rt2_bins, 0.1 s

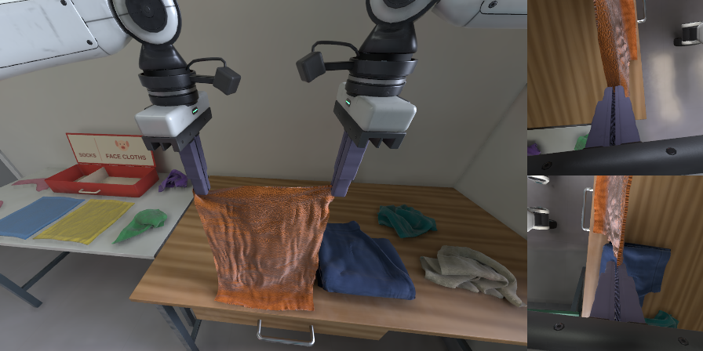R 436 -107 1194, 10 0 -99, 99 0 10, 2. L 436 157 1179, 10 0 -99, -99 1 -10, 2. Base. Head 5 32. Camera 159 8 1386, 84 8 -53, 9 -100 0

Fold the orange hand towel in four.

0 133 129 124 128 127 128 255 133 128 124 128 127 128 255 128 128 128 128 128
